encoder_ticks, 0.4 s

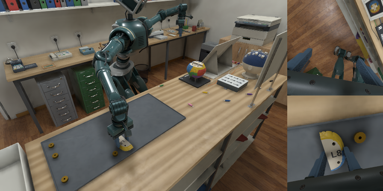R joints 70 88 -97 45 -71 70 -17, 260 -757 25, -1 0 -100, -49 -87 1, 42. L joints 122 72 -97 114 -71 107 -125, 368 331 284, 0 0 -100, 19 -98 0, 110. Torso joints 365. Base. Camera 527 -1224 642, -26 79 -56, 95 30 -2
2840,3049,943,2563,1243,2850,1856,42,3433,2864,941,3344,1236,3262,628,110,365,0,0,2048

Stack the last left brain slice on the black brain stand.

2845,3052,948,2568,1233,2856,1860,32,3433,2864,941,3344,1236,3261,628,110,365,0,0,2048
